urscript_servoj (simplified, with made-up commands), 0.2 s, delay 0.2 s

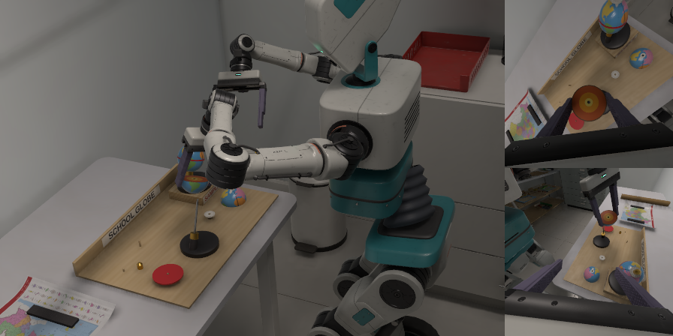R joints 69 35 -49 88 112 -90 132, 463 -50 975, -20 73 -65, 98 21 -7, 128. L joints 117 54 -103 122 -95 85 27, 468 234 951, 39 8 -92, -59 -74 -32, 78. Torso joints 274. Base. Camera -430 1705 2018, 38 -77 -52, -92 -39 -8
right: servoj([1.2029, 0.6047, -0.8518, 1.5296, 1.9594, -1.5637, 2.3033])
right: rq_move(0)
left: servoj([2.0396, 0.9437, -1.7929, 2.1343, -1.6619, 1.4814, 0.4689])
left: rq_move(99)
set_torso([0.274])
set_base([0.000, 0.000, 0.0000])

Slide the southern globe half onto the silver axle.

right: servoj([1.2029, 0.6053, -0.8517, 1.5309, 1.9590, -1.5630, 2.3042])
left: servoj([2.0333, 0.9320, -1.8002, 2.1718, -1.6715, 1.5042, 0.4984])
left: rq_move(118)
set_base([0.000, 0.000, -0.0001])
